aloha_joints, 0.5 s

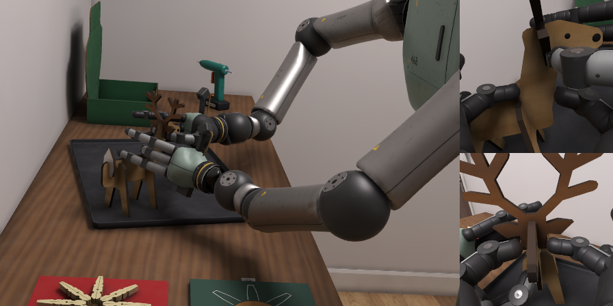R joints 58 61 -111 100 48 12 158, 602 -185 151, 73 68 10, 68 -73 0, 22, tips 0 -22 129, 23 81 144, 0 18 131, -23 77 145. L joints 48 18 -95 84 34 -6 121, 613 -169 119, 66 -75 5, -69 -63 -35, 32, tips 0 26 130, 23 -79 145, 0 -23 131, -23 -79 145. Torso joints 726. Base. Camera 590 1173 554, -9 -95 -30, -99 7 8
[0.832, 0.311, -1.653, 1.462, 0.592, -0.109, 2.118, 0.25, 0.000, 0.026, 0.130, 0.023, -0.079, 0.145, 0.000, -0.023, 0.131, -0.023, -0.079, 0.145, 1.020, 1.071, -1.941, 1.752, 0.843, 0.214, 2.764, 0.18, 0.000, -0.022, 0.129, 0.023, 0.081, 0.144, 0.000, 0.018, 0.131, -0.023, 0.077, 0.145, 0.726, 0.000, 0.000, 0.000]

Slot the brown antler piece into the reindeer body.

[0.818, 0.367, -1.661, 1.534, 0.608, -0.113, 2.087, 0.48, 0.000, 0.040, 0.137, 0.023, -0.101, 0.131, 0.000, -0.038, 0.138, -0.023, -0.095, 0.135, 1.013, 1.123, -1.950, 1.788, 0.842, 0.236, 2.748, 0.44, 0.000, -0.039, 0.137, 0.023, 0.101, 0.131, 0.000, 0.037, 0.137, -0.023, 0.100, 0.131, 0.726, 0.000, 0.000, 0.000]
